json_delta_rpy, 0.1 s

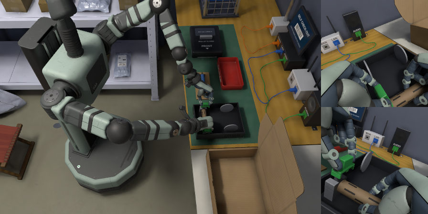R 622 67 822, -8 55 -83, 90 39 17, 9, tips 14 23 105, 13 52 105, 5 37 53, -9 36 47. L 601 126 868, 20 -49 -85, -92 -39 1, 14, tips 13 -21 105, 12 -57 106, 5 -38 52, -8 -36 46. Base. Camera 696 -671 1995, -21 52 -83, 93 36 -2

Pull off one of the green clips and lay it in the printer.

{"right": {"position": {"x": -0.1, "y": -0.2, "z": 1.2}, "grip": 0.12}, "left": {"position": {"x": 18.3, "y": -9.4, "z": 0.3}, "grip": 0.00, "thumb": {"thumb_x": -0.4, "thumb_y": 2.6, "thumb_z": 1.0}, "index": {"index_x": -0.4, "index_y": -2.5, "index_z": 0.9}}}
